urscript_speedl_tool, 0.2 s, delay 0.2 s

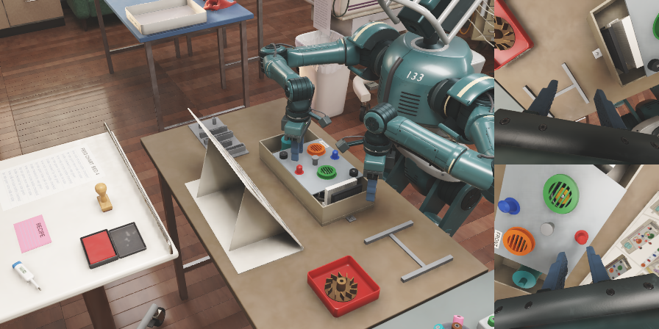R 110 872 1250, -1 100 0, -36 0 -93, 33. L 285 846 1043, 1 100 0, 29 -1 96, 60. Base. Camera 1008, -2 59 81, 100 4 0

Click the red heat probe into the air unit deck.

speedl(in_tool([-0.181, -0.202, -0.021, 0.00, 0.00, 0.00]), a=5) # right
rq_move(117) # right
speedl(in_tool([0.000, 0.000, 0.000, 0.00, 0.00, 0.00]), a=5) # left
rq_move(115) # left
set_base([0.000, 0.000, 0.00])
